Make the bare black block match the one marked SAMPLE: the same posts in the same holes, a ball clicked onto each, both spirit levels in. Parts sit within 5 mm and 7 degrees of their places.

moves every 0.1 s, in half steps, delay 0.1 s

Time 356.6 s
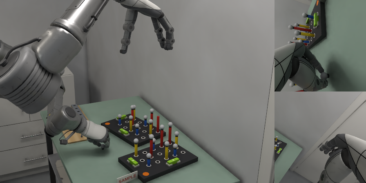C521 R504558483500600500592500539104t509490633i525612635m507613635r489613631e445557414 L463692591515578561403500525008t516468634i518435636m507451568r489453560e399627645

L498482503477490503500t499506500i499492500m500499504r500502505
L500494512470488503500m500501507r500503507
L501494514468488502500t500501500i499496500m500501504r500503507
L500494512468488502500t500499500m500502507r500501506
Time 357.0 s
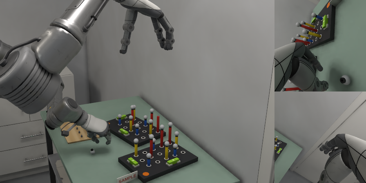C521 R504558483500600500592500539104t509490633i525612635m507613635r489613631e445557413 L463687590511586551402501519017t515473634i517428636m507451572r489455565e396626648

L500496512468486502500
L502496513468486502500m500500505e474498527
L500496512467486503500r500500501
L501496514467486503500
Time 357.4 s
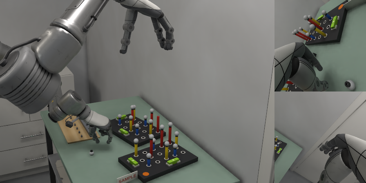C521 R504558483500600500592500539104t509490633i525612635m507613635r489613631e444557413 L463687592504596527400503507016t515472634i517427636m507453579r489456570e390626654

L499498513468488502500m499500501
L499498513470488503500
L498496511473488502500m500500501
L499498506483492501500
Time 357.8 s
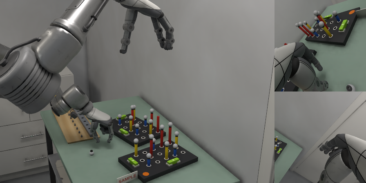C521 R504558484500600500592500539104t509490633i525612635m507613635r489613631e445557414 L463687593500600505400500497016t515472634i517427636m506453580r489456571e383627659

hold
hold
L497498501
L496496500503502499500
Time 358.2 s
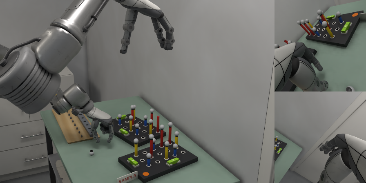C521 R504558483500600500592500539104t509490633i525612635m507613635r489613631e445557413 L463687593500600500400500494017t515472634i517427636m507453580r489456571e381628660

L493492496512508496500
L489486491523516493500
L483488485527520493500
L481490481529520492500
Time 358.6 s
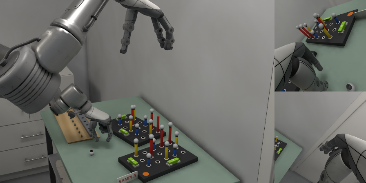C521 R504558484500600500592500539104t509490633i525612635m507613635r489613631e445557414 L462686593503600508400502501017t515472634i517427636m507453580r489456571e383627660

L479496480530518493500e527494483
L478500479530518493500e528496482
L479502480530520493500
L478504482530520493500
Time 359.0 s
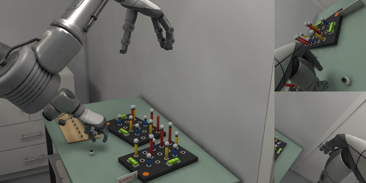C521 R504558483500600500592500539104t509490633i525612635m507613635r489613631e444557413 L459684589511595529401507516017t515472634i517427636m507453580r489456571e387626657

L478504482530520493500
L478506482530520493500
L478510482530520493500
L478512482527520493500
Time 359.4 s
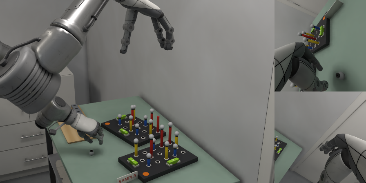C521 R504558483500600500592500539104t509490633i525612635m507613635r489613631e445557414 L455685586522585547405507532016t515472634i517427636m507453580r489456571e391627652

L480514483527518493500e524500477
L481514486530518493500
L486516489527518493500
L488520493524516496500
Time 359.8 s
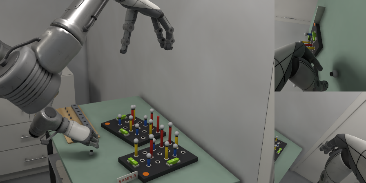C521 R504558483500600500592500539104t509490633i525612635m507613635r489613631e445557414 L452688582536570561412503548016t515472634i517427636m507453580r489456571e396628647

L492524498514508497500
L496526500
L497518501500500500500
hold
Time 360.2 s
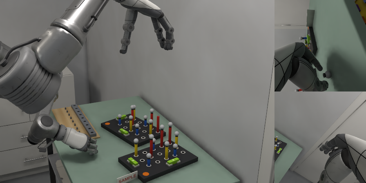C521 R504558483500600500592500539104t509490633i525612635m507613635r489613631e445557414 L451693582540564565415500553016t515472634i517427636m507453580r489456571e397630644

hold
hold
L498504503
L498512503
L497512501
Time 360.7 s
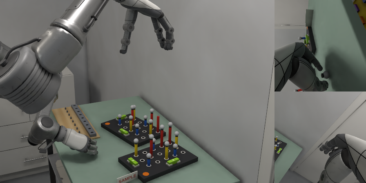C521 R504558483500600500592500539104t509490633i525612635m507613635r489613631e445557414 L451694582540564565415500553016t515472634i517427636m507453580r489456571e396631644

L497508501
L497504501
hold
hold
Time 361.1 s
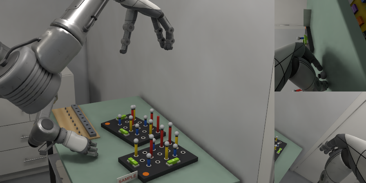C521 R504558483500600500592500539104t509490633i525612635m507613635r489613631e445557414 L451696582540564565415500553016t515472634i516427636m507453580r489456571e396632644

Lt501497500i500503500
Lt501494500i500506500
Li500507500
Lt501495500i501507500
Lt501496500i501507500
Lt501496500i501508499
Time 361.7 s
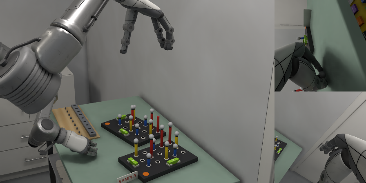C521 R504558483500600500592500539104t509490633i525612635m507613635r489613631e445557414 L451696582540564565415500553008t516466634i516432636m507453580r489456571e396632644

Lt500499500i501505499
Lt500494498i501508497m500500499r500500499
Lt501489496i502512496m500500496r500500497
Lt501486495i502513495
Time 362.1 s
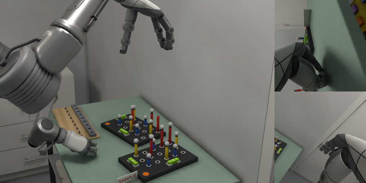C521 R504558483500600500592500539104t509490633i525612635m507613635r489613631e445557414 L451696582541564565415500553006t516466635i517435636m507453580r489456571e396632644

L499500502497500501500t501488496i502511496m500500496r500500497
L500496504486500508500t501490498i502510497m500500497r500500497e500482519
L500492507473500517500t500492498i501508498m500500497r500500497
L502492508469502521500t500493498i501508498m500500497r500500497
